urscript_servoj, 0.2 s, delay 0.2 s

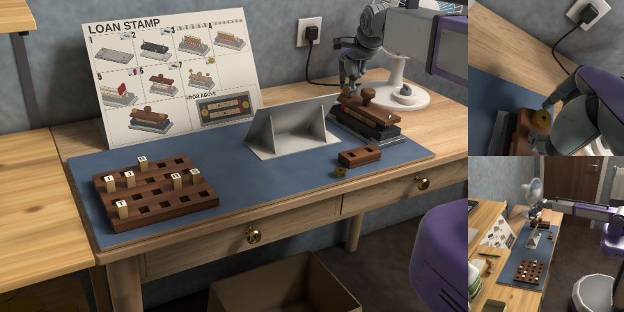R joints 13 83 166 -2 -47 3, 784 -157 95, -2 -1 -100, 97 -26 -2, 16, tips 15 22 122, 15 72 123, 7 34 80, -9 31 76, -18 31 68. Torso joints 635. Base. Camera -188 558 566, 80 -33 -50, -38 -93 1
servoj([0.2236, 1.4523, 0.166, -0.0403, -0.8238, 0.0482])
rq_move(211)
set_thumb([0.015, 0.022, 0.122])
set_index([0.015, 0.072, 0.123])
set_middle([0.007, 0.034, 0.080])
set_ring([-0.009, 0.031, 0.076])
set_little([-0.018, 0.031, 0.068])
set_torso([0.635])
set_base([0.000, 0.000, 0.0000])

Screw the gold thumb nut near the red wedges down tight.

servoj([0.3447, 1.4613, 0.218, 0.5692, -1.1291, -1.1191])
rq_move(210)
set_index([0.015, 0.073, 0.123])
set_middle([0.006, 0.036, 0.085])
set_ring([-0.009, 0.031, 0.078])
set_little([-0.018, 0.032, 0.070])
set_base([0.000, 0.000, -0.0001])
